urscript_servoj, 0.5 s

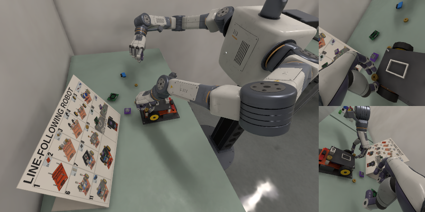R joints 49 59 -42 103 107 -59 -41, 538 -200 188, 12 31 -94, 35 87 34, 27, tips 17 18 106, 16 76 107, 6 44 74, -10 40 66, -22 39 59. L joints 101 32 -120 105 63 -36 51, 556 49 87, 0 0 -100, -78 63 0, 24, tips 13 -27 124, 24 -67 125, 6 -67 125, -10 -41 66, -21 -39 60. Torso joints 721. Base. Camera 646 549 657, -20 -65 -73, -97 25 4
servoj([0.8522, 1.0331, -0.7280, 1.7935, 1.8748, -1.0285, -0.7167]) # right
rq_move(183) # right
set_thumb([0.017, 0.018, 0.106]) # right
set_index([0.016, 0.076, 0.107]) # right
set_middle([0.006, 0.044, 0.074]) # right
set_ring([-0.010, 0.040, 0.066]) # right
set_little([-0.022, 0.039, 0.059]) # right
servoj([1.7670, 0.5553, -2.0950, 1.8246, 1.0928, -0.6227, 0.8922]) # left
rq_move(190) # left
set_thumb([0.013, -0.027, 0.124]) # left
set_index([0.024, -0.067, 0.125]) # left
set_middle([0.006, -0.067, 0.125]) # left
set_ring([-0.010, -0.041, 0.066]) # left
set_little([-0.021, -0.039, 0.060]) # left
set_torso([0.721])
set_base([0.000, 0.000, 0.0000])

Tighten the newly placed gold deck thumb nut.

servoj([0.8483, 1.0323, -0.7290, 1.7920, 1.8741, -1.0259, -0.7205]) # right
set_ring([-0.010, 0.040, 0.065]) # right
set_little([-0.021, 0.039, 0.059]) # right
servoj([1.6550, 0.3458, -1.9456, 1.8001, 0.9382, -1.4129, 1.9502]) # left
rq_move(188) # left
set_thumb([0.016, -0.027, 0.125]) # left
set_torso([0.723])
set_base([0.000, 0.000, 0.0002])
